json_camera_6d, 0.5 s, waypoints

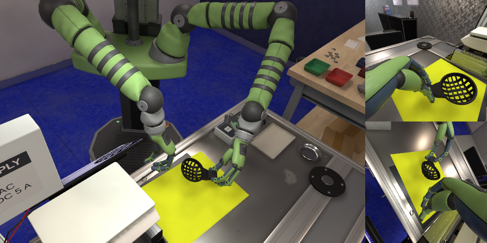R -106 138 903, -48 65 58, 83 55 7, 16, tips 15 26 146, 23 56 143, 6 57 144. L 110 183 930, -62 64 46, -19 -69 70, 29, tips 15 -18 147, 23 -60 144, 7 -63 145. Camera 1625, 8 -72 -68
{"right": {"position": [-0.106, 0.138, 0.903], "rotation": [0.277, -0.519, 0.809, 0.833, 0.549, 0.068], "gripper": 0.016, "thumb": [0.015, 0.026, 0.146], "index": [0.023, 0.056, 0.143], "middle": [0.006, 0.057, 0.144]}, "left": {"position": [0.110, 0.183, 0.930], "rotation": [-0.763, -0.342, -0.548, -0.193, -0.690, 0.698], "gripper": 0.029, "thumb": [0.015, -0.018, 0.147], "index": [0.023, -0.060, 0.144], "middle": [0.007, -0.063, 0.145]}}

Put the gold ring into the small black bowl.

{"right": {"position": [-0.134, 0.191, 0.956], "rotation": [0.712, -0.435, 0.552, 0.594, 0.792, -0.142], "gripper": 0.015, "thumb": [0.014, 0.026, 0.146], "index": [0.023, 0.057, 0.143], "middle": [0.006, 0.058, 0.144]}, "left": {"position": [0.110, 0.183, 0.930], "rotation": [-0.763, -0.342, -0.549, -0.193, -0.690, 0.698], "gripper": 0.014, "thumb": [0.016, -0.029, 0.147], "index": [0.022, -0.052, 0.142], "middle": [0.006, -0.058, 0.143]}}
